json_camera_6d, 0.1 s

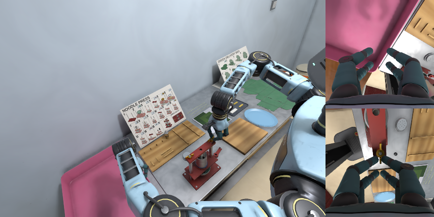R 263 133 753, 13 75 64, -51 -51 70, 5, tips 18 -10 130, 19 11 132, -19 8 130, -19 -9 130. L -108 321 704, 17 77 61, 49 -60 63, 28, tips 18 22 131, 19 -22 131, -19 -23 131, -19 23 131. Base. Camera 832, -17 -78 -61
{"right": {"position": [0.263, 0.133, 0.753], "rotation": [-0.853, 0.414, -0.318, -0.506, -0.509, 0.696], "gripper": 0.005, "thumb": [0.018, -0.010, 0.130], "index": [0.019, 0.011, 0.132], "middle": [-0.019, 0.008, 0.130], "ring": [-0.019, -0.009, 0.130]}, "left": {"position": [-0.108, 0.321, 0.704], "rotation": [-0.853, -0.191, 0.485, 0.492, -0.603, 0.628], "gripper": 0.028, "thumb": [0.018, 0.022, 0.131], "index": [0.019, -0.022, 0.131], "middle": [-0.019, -0.023, 0.131], "ring": [-0.019, 0.023, 0.131]}, "base": [0.000, 0.000, 0.000]}

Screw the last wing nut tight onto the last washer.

{"right": {"position": [0.263, 0.134, 0.753], "rotation": [-0.852, 0.416, -0.319, -0.508, -0.508, 0.695], "gripper": 0.036, "thumb": [0.018, -0.025, 0.131], "index": [0.019, 0.028, 0.131], "middle": [-0.019, 0.024, 0.131], "ring": [-0.019, -0.024, 0.131]}, "left": {"position": [-0.108, 0.321, 0.705], "rotation": [-0.853, -0.192, 0.485, 0.493, -0.603, 0.628], "gripper": 0.029, "thumb": [0.018, 0.022, 0.131], "index": [0.019, -0.022, 0.131], "middle": [-0.019, -0.022, 0.131], "ring": [-0.019, 0.023, 0.131]}, "base": [0.000, 0.000, 0.000]}
